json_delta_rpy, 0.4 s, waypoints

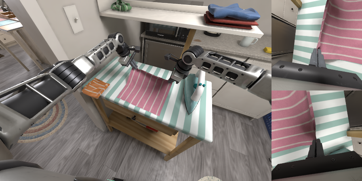R 578 -122 948, 30 16 -94, 92 -31 24, 2. L 659 97 965, 26 -42 -87, -84 35 -41, 2. Base. Head 9 49. Camera 117 12 1354, 65 10 -75, 15 -99 0

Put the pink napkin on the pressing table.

{"right": {"position": {"x": -79.8, "y": 29.0, "z": 4.1}, "rotation": {"roll": 1.9, "pitch": 6.4, "yaw": 0.8}, "grip": 0.00}, "left": {"position": {"x": -99.9, "y": 38.1, "z": 7.5}, "rotation": {"roll": 1.5, "pitch": 6.5, "yaw": -1.0}, "grip": 0.00}, "base": {"forward": 0.2, "left": 0.0, "turn_left": 0.0}}
